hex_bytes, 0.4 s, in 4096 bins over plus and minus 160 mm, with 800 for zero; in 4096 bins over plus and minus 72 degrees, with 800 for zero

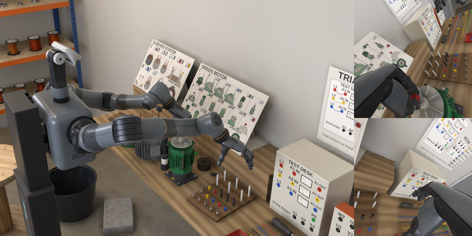R 228 997 1454, -1 100 0, 100 1 6, 96, tips 17 -13 122, 29 106 123, 6 107 125, -18 107 121. L 28 1038 1766, 0 100 0, -100 0 3, 8, tips 16 -29 123, 24 -54 125, 6 -54 124, -13 -42 57. Base. Camera 1292, 0 48 88, 100 0 0

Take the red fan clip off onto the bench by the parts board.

8008008008008008000008008008008008008008008008008008008008027FE7E4800800800FFF7F883882C8007E58198007E58147FE7F37F4800800800
